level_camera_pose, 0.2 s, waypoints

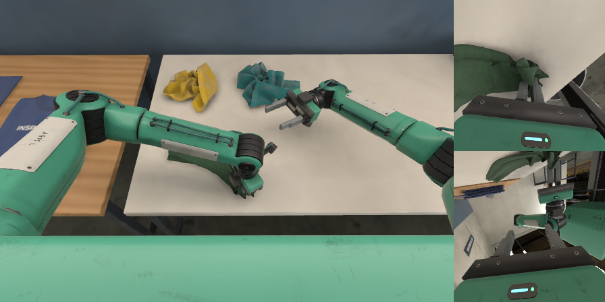R 148 501 440, -88 -1 -47, 47 0 -88, 66. L 52 648 277, 0 100 0, 47 0 -88, 7. Base. Head 0 57. Camera 664, 0 84 54, 100 0 0
R537625360412499453547500412066 L513662319500600500547500412007 B500500500 E500500

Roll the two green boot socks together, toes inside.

L513658319500600500547500412007
